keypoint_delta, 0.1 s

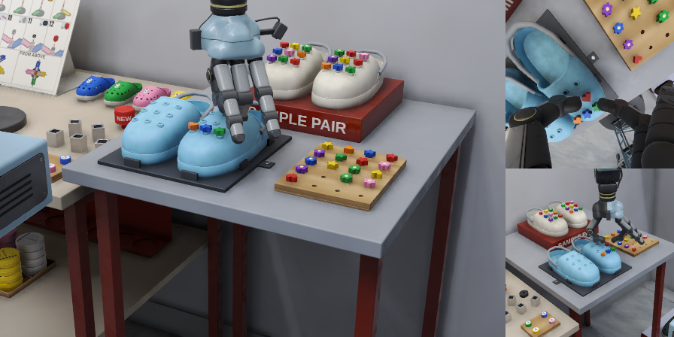R -32 445 1244, 2 100 0, 36 -1 -93, 24, tips 0 -25 158, 30 121 161, 0 22 160, -30 123 159. Camera 1386, 1 40 92, 100 -1 0

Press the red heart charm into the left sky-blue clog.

R503499494501501494504497486t500500500i500504497m500500499r500501499
